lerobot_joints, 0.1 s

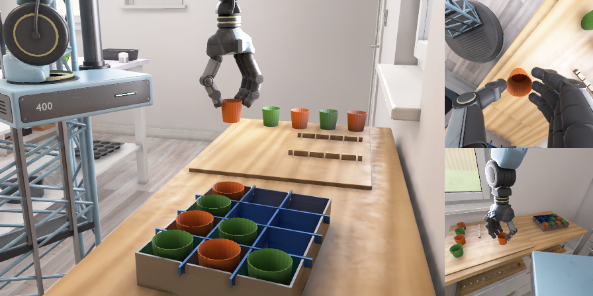R joints -62 14 -7 134 4 31 -14, 312 375 138, 1 3 -100, 40 92 3, 49, tips 0 -36 175, 30 33 178, 0 36 178, -30 34 178. Torso joints 544. Camera 1111 -466 356, -67 68 -29, 71 70 0
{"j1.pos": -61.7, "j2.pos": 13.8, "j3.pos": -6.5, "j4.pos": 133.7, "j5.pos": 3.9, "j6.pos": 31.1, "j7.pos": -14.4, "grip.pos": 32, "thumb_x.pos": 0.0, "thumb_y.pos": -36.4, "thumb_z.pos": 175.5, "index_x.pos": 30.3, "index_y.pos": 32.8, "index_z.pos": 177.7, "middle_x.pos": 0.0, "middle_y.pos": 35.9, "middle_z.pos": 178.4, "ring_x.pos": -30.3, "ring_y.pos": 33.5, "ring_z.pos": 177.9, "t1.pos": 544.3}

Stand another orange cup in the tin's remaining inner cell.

{"j1.pos": -56.5, "j2.pos": 12.4, "j3.pos": -8.2, "j4.pos": 133.8, "j5.pos": 4.4, "j6.pos": 32.7, "j7.pos": -21.6, "grip.pos": 22, "thumb_x.pos": 0.0, "thumb_y.pos": -33.8, "thumb_z.pos": 174.9, "index_x.pos": 30.3, "index_y.pos": 33.4, "index_z.pos": 177.8, "middle_x.pos": 0.0, "middle_y.pos": 31.3, "middle_z.pos": 177.4, "ring_x.pos": -30.3, "ring_y.pos": 33.8, "ring_z.pos": 177.9, "t1.pos": 543.9}
